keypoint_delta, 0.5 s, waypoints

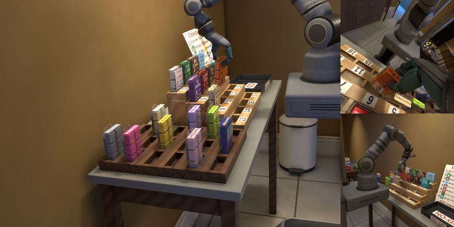R 161 255 1280, -6 99 15, 86 13 -49, 19, tips 13 24 104, 18 56 105, 3 56 105. Base. Camera 1259, -3 32 95, 100 10 0

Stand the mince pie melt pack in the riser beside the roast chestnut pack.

R503541501506502487484498508t501512497i500493498m500496499 B500500500
